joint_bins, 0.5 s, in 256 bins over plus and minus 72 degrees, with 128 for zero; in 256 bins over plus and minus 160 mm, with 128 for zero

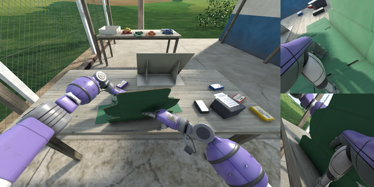R joints 25 38 -19 119 84 -34 -50, 436 -58 853, 34 54 -77, 41 65 64, 73, tips 15 -12 123, 16 108 123, 6 44 74, -10 40 66. L joints 88 22 -53 46 94 -81 -68, 579 117 808, -20 -6 -98, -13 99 -3, 92, tips 14 4 124, 21 -103 125, 4 -103 126, -12 -104 122. Torso joints 405. Base. Head 0 43. Camera 179 0 1290, 73 0 -68, 0 -100 0

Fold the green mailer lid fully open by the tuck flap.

108 114 141 121 168 123 71 193 128 128 128 128 127 129 128 128 128 128 128 128 142 135 125 155 134 110 137 132 129 117 128 128 143 128 128 142 128 128 143 128 128 128 128 128 128 128
